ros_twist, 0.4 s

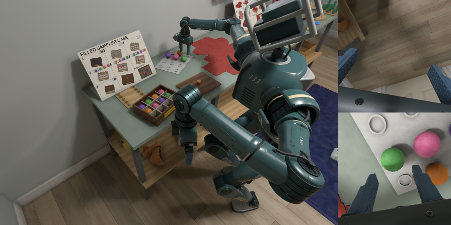R 289 -675 78, 0 -1 -100, 72 -69 1, 53. L 408 274 268, 0 0 -100, 0 100 0, 110. Base. Camera 473 682 842, -2 -70 -71, -100 7 -4

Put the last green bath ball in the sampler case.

right_twist: {linear: {x: 0.000, y: 0.002, z: -0.022}, angular: {x: 0.00, y: 0.00, z: 0.00}}
right_gripper: {position: 0.053}
left_twist: {linear: {x: 0.000, y: 0.000, z: 0.000}, angular: {x: 0.00, y: 0.00, z: 0.00}}
left_gripper: {position: 0.110}
cmd_vel: {linear: {x: 0.000, y: 0.000}, angular: {z: 0.000}}
